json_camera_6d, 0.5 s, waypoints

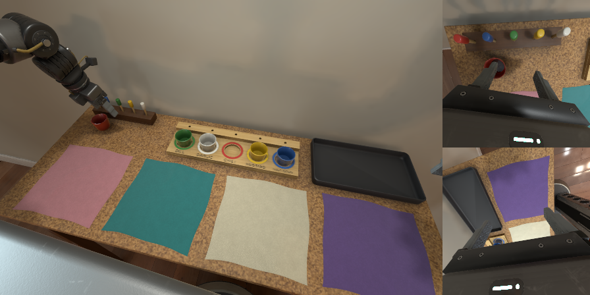R 413 89 381, 0 63 78, -26 75 -60, 110. L -404 -135 745, 13 43 89, 87 38 -32, 76. Base. Head 16 51. Camera 1445, 0 -63 -78
{"right": {"position": [0.413, 0.089, 0.381], "rotation": [0.965, 0.202, -0.169, -0.264, 0.752, -0.605], "gripper": 0.110}, "left": {"position": [-0.404, -0.135, 0.745], "rotation": [0.479, -0.815, 0.326, 0.867, 0.384, -0.317], "gripper": 0.076}, "base": [0.000, 0.000, 0.000], "head": [0.275, 0.889]}

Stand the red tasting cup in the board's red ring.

{"right": {"position": [0.413, 0.089, 0.382], "rotation": [0.962, 0.213, -0.169, -0.272, 0.748, -0.606], "gripper": 0.110}, "left": {"position": [-0.455, -0.125, 0.780], "rotation": [0.513, -0.797, 0.317, 0.848, 0.413, -0.333], "gripper": 0.076}, "base": [0.000, 0.000, -0.001], "head": [0.275, 0.889]}
